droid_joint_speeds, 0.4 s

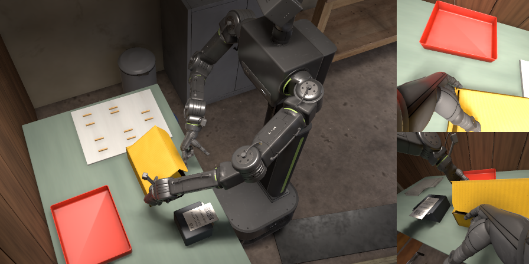R joints 18 24 -53 115 22 -57 85, 414 55 115, -14 74 -66, 97 -3 -24, 60, tips 12 -11 103, 12 86 105, 6 37 62, -8 34 56, -18 33 50. L joints 77 23 -108 52 119 -47 60, 621 81 104, -33 -74 -59, -66 -27 70, 51, tips 13 4 105, 13 -83 105, 6 -37 62, -9 -34 55, -18 -33 50. Torso joints 859. Base. Camera 868 812 1547, -30 -50 -82, -87 48 3

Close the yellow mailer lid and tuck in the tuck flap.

[-0.01, -0.07, 0.06, -0.10, -0.06, 0.05, 0.06, 0.23, 0.000, 0.000, 0.000, 0.000, 0.002, 0.000, 0.000, 0.000, 0.000, 0.000, 0.000, 0.000, 0.000, 0.000, 0.000, 0.00, 0.00, 0.00, 0.01, 0.00, 0.00, 0.01, 0.63, 0.002, -0.038, 0.005, 0.001, 0.038, 0.003, 0.000, 0.000, -0.007, 0.000, 0.000, -0.009, -0.001, -0.001, -0.004, 0.000, 0.000, 0.000, 0.000]
